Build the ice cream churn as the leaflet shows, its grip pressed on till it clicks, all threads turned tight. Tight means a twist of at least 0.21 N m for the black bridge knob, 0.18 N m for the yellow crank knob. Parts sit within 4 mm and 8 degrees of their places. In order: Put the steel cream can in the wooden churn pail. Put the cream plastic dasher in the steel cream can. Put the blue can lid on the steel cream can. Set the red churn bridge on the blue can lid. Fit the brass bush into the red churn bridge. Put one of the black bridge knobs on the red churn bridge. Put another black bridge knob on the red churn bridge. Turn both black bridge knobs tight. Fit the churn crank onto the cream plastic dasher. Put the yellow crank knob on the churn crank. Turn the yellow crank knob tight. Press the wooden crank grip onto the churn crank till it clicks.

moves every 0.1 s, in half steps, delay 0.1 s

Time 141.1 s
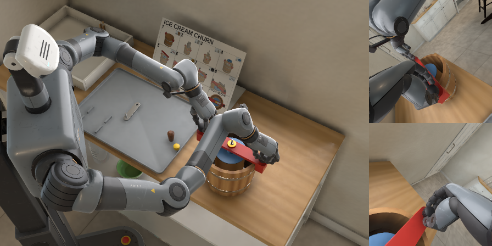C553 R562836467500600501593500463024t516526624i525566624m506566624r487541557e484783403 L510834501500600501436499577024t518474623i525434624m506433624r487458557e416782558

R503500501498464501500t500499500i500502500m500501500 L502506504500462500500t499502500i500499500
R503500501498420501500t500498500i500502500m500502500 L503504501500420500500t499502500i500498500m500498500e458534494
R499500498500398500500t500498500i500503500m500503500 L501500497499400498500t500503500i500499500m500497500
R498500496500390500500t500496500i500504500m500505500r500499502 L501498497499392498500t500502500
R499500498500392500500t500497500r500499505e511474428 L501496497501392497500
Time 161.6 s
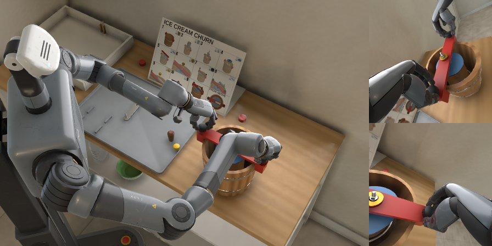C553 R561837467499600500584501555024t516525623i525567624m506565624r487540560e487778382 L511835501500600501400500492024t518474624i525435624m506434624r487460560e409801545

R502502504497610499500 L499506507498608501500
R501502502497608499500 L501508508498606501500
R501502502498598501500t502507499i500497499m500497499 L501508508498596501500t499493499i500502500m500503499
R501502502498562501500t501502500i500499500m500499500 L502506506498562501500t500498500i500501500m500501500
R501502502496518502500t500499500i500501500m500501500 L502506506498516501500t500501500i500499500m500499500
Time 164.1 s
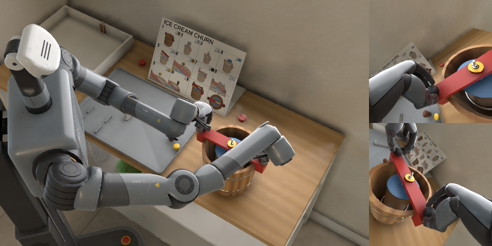C553 R561837467500600500504500600024t517525624i525565624m506566624r487540563e490770397 L511835502500600500447500415025t517475624i525434624m506433624r487460563e421810524

R503498501499570498500m500496499r500500497 L498502501501568502500t500490498i500502500m500504499r500500497
R503498501500572500500e493512451 L499502503498572501500e463472567
R503498501500576500500r500501498 L499504503498576501500t499491498r500499497
R503498503500582500500 L499504503500582500500
R503498501500588500500 L499504503500588500500
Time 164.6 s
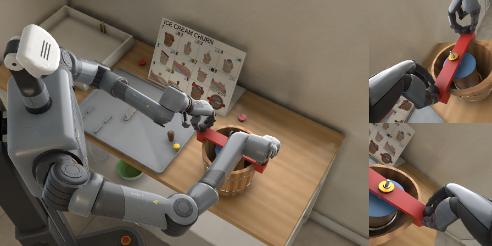C553 R561837467500600499563501578024t517525624i525565624m506567624r487540559e489773382 L511835502500600500407500462024t518474624i525434624m506434624r487459559e412804540

R503500501500596500500r500501499 L500506504498594501500t498491498r500499499
R504500500500604500500 L500506504499602503500
R503500501498608501500 L498506505499606503500
R502502499498608501500m500495498r500501499 L499508507498606501500
R502502499498598501500t501507498i500497499m500496498e489492602 L501508508498596501500t499494498m500503499r500499500
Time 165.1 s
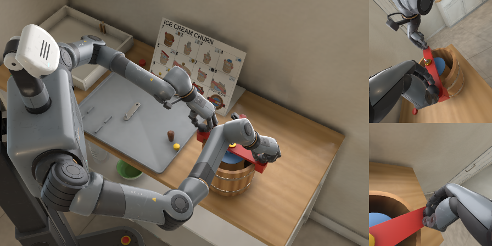C553 R562837468500600501600500499024t517526624i525566624m506567624r487542557e486781392 L510835501500600501413499549024t517474623i525434624m506434624r487458557e411787556

R499502498496564502500t500502500i500499500m500499500 L500506506498562501500t500498500i500501500m500501500r500499500
R499502498496518502500t500499500i500501500m500501500r500499501 L502506504498516501500t500501500i500499500m500499500r500501500
R500500500498460501500t500499500i500502500m500501500 L503506501500460500500t499502500i500499500r500501500e471538488
R500500500500414500500t500498500i500502500m500502500 L503504501502416499500t499502500i500498500m500498500e452564479
R498498496500394500500t500498500i500503500m500503500 L501500497500396500500t500503500i500499500m500497500
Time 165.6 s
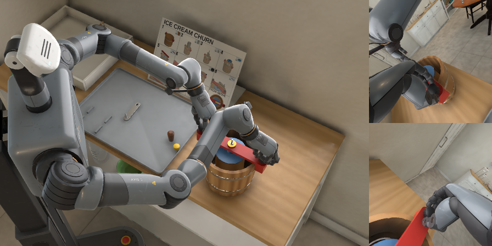C553 R562837468500600500594500465027t517524624i525567624m506568624r487542557e485781402 L510835502500600500434500575027t518476623i525432625m506432624r487458557e415783558

R498498496503390501500t500496500i500505500m500504500r500500502e510484409 L500496496499392498500t500503500i500498500m500497500
R499498498503392501500r500499505 L501496497501394497500
R500498500502396499500t500498499r500499505 L502498499501396497500i500497500m500498500r500501504
R501500502502404499500r500499506 L503500501501406497500r500502506
R503500501503416501500t500501500e519458503 L503498501502418499500r500502506
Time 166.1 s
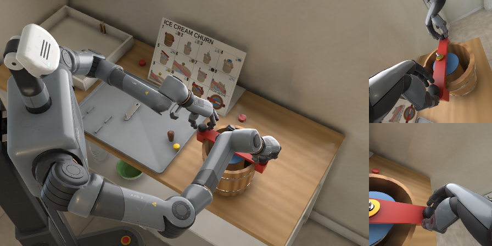C553 R561837467500600499586500550035t517520624i526572624m506572624r487541561e488777382 L511835502500600500400500498033t517479623i526430625m506429624r487458557e409801545

R502498499503424501500t500502500i500499500m500499500r500500504 L502498499502424499500t500498500i500501500m500500501r500500507
R500496500502428499500t500505500i500496500m500496500 L500498500502428499500t500495500i500505500m500504501
R497498503500430500500t500505500 L500500500502430499500
R499500503500432500500i500496500m500496500 L500500500502432499500t500501500i500505500m500505500r500500501e541512442
R497500503503446501500t500499500i500496500m500496500 L500498500500448500500t500499500i500499500m500501500
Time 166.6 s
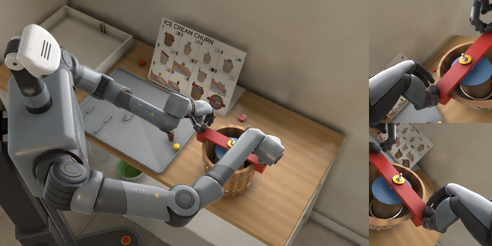C553 R562837467500600499523501597030t517523623i526569624m506569624r487540567e491770389 L511835502500600500432500426030t516477624i525432625m506431625r487459567e417810528

R497500503503474501500i500496500m500496500 L500500500500474500500t501495499i500501500m500502499r500500499
R501500502498508501500t500504499i500500499m500500499r500500499 L500500500500508500500t501490498i500503499m500504498r500500497
R502498499497540499500t500510498i500499499m500499499r500500497 L500500500501540502500t501488498i500505499m500505498
R501498497497560499500t500513498i500498499m500498499e502502417 L498500501501560502500r500500497
R500498500500568500500r500500497 L498500501500568500500r500500497
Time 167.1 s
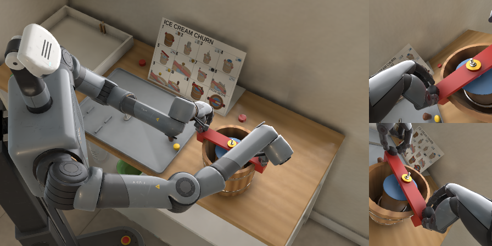C553 R562837467500600499513501599027t517523623i525566624m506566624r487540566e491769393 L511835502500600500441500420025t517475623i525435624m506434624r487460565e420811525

R500500504500572500500i500495499m500496499r500500497e489520448 L499502503500572500500i500503499r500500497e462474566
R500500504500574500500t502510498r500500497e482538468 L499502503500574500500r500500497
R502498504502580499500r500500497 L499504503500578500500t499491498r500500497
R503500503502588499500r500500497 L499504503498586501500
R503500503500594500500 L499504503498594501500r500499497
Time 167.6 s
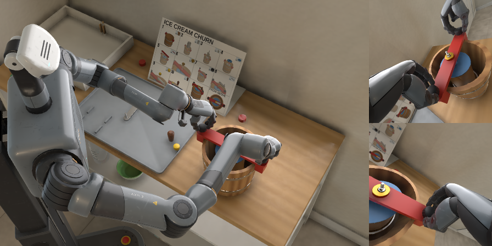C553 R561837467500600499572501570025t516525623i525566624m506566624r487541561e488775381 L511835502500600501404500474024t518475623i525435624m506434624r487459560e411804542

R503500503498602501500t503510498r500501497 L500506504498602501500
R503502501498610501500 L498506505498606501500
R503502501498610501500e489510593 L499506507498606501500r500499499
R501502502498604501500t502508498i500496499m500497499r500501499 L501508508499600503500t499493498i500502499m500503499e546444522
R500502500498570501500t501503500i500499500m500499500r500500501 L502506506498570501500t500498500i500501500m500502500
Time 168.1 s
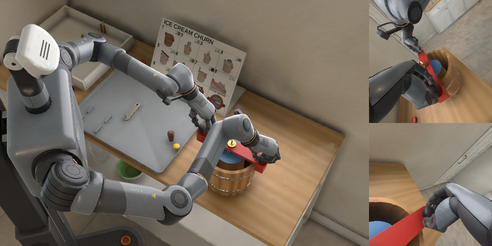C553 R562837467500600501599500483025t517525623i525566624m506566624r487541557e485782396 L510835501500600501421500562024t518474623i525435624m506434624r487458557e412786557

Rt500499500i500501500m500501500 Lt500501500i500501500m500499500r500501501
R501500502498472501500i500501500m500501500r500499501 L502506504500472500500t499502500i500499500
R503500501498424501500t500498500i500502500m500502500 L501504502500422500500t499502500i500499500m500498500
R501500497500398500500t500497500i500503500m500502500e513498397 L502500499500398500500t499502500i500498500m500498500
R498500496502390499500t500497500m500503500 L501498497499390498500t500503500i500499500m500497500
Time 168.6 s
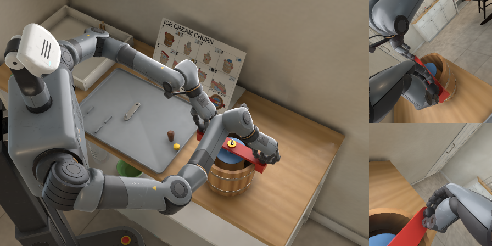C553 R562837468500600500598500479029t517523624i525568624m506568624r487541558e485782398 L510835502500600500424500565028t518476623i525432624m506432624r487459558e413784558

R499500498502392499500 L501496497501392497500t500502500i500499500
R500500500502394499500t500499500i500501500m500503500r500500503 L504496498501396497500i500499500m500498500
R500498500501404502500i500502500r500499505e516456476 L504498500501406497500i500498500r500500503
R502498499501416502500t500501500r500499506 L502500499502416499500m500499500r500501506
R502498499503424501500t500502500r500500506e518460518 L500500500502424499500t499499500r500501508
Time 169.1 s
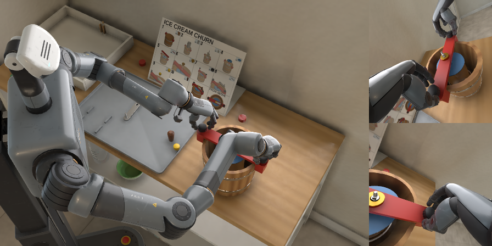C553 R561837468500600499572500569035t516520624i526571624m506572624r487541561e488775381 L511835502500600499403500475033t517479623i526430624m506429624r487459558e411802544

R500500500503428501500t500506500i500497501m500496501r500500504 L500498500502428499500t499495500i500503500m500504500
R500498500500430500500t500506500 L500498500502430499500
R499498503500432500500t500502500i500496500m500495500 L500498500502432499500t501500500
R497500503501442502500t500499500i499494500m500495500 L500500500502444499500t501501500i500503500m500504500
R495500504501468502500t500505499i500498499m500498499 L502500499500470500500i500503501m500504501
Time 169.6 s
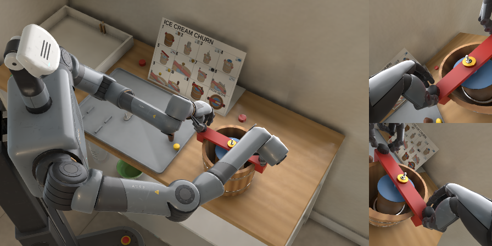C553 R562837467501600499513500599029t517524624i526569625m506568625r487540567e491769393 L511835502500600500440500420028t516477624i525432624m506432624r487460566e420810527

R497500503500500500500t500509498i500497499m500498499r500500497 L501500502500500500500t500501500i500503500e504496505
R502498499498534501500t501513497i500497499m500497498 L498500501501534502500t500496500i500499500m500500499e485490537
R501496497498558501500r500500497 L497500497501558502500t500492499i500500499m500500499r500500498
R500498500500568500500i500496499m500497499r500500497 L497502497500566500500t500494499i500499500m500499499r500500497
R499500503500570500500i500494499r500500497e492514445 L498502501500570500500t500495499m500502499
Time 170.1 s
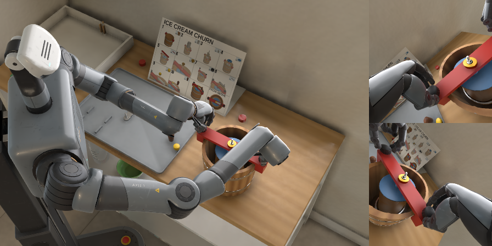C553 R562837467500600499522501598025t516525623i525567625m506565624r487540564e491770390 L511835502500600500433500426026t517476624i525434624m506434624r487460566e419809530

R499498503500574500500r500500497e487528464 L499502503498572501500i500501500r500500497
R502498504500578500500t502510498r500500497 L499502503498576501500t499494499m500503499r500500497
R502500504500586500500 L499502503498584501500t499493498i500502499m500503499
R501500502500594500500r500501497 L499504503498592501500t499491498i500502499m500504499r500500497
R501500502498602501500 L499504503498600501500
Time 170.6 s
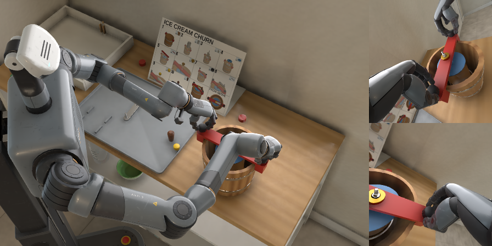C553 R561838467499600500580501560025t515525623i525566625m506565624r487540559e488776382 L511835502500600501401500487025t518475623i525434624m506434624r487460561e410801546

R503500501498608501500 L500504504498604501500t499491498i500503500m500505499r500499497
R503500501498608501500t504510498r500501499 L500506506498604501500
R500500500498606501500i500497499r500501499 L499506507499602503500t499492499
R500502500496580502500t503504500i500499500m500498500 L500504506498576501500t499497499i500501499m500502499
R500502500496540502500t501500500i500501500m500499500r500499501 L502504506498538501500t500501500i500500499m500500499r500501501
